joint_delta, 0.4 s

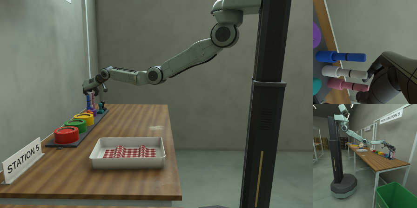R joints 6 55 42 -14 -39 -44, 960 -146 967, 37 -64 -67, 88 47 3, 15, tips 19 32 149, 21 80 150, 8 52 89, -13 48 80. Torso joints 619. Base. Camera -5 1141 1246, 34 -91 -22, -94 -35 1

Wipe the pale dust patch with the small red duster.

R500510564518428475499t500500500i500500500m500500499r500500499 B500500500
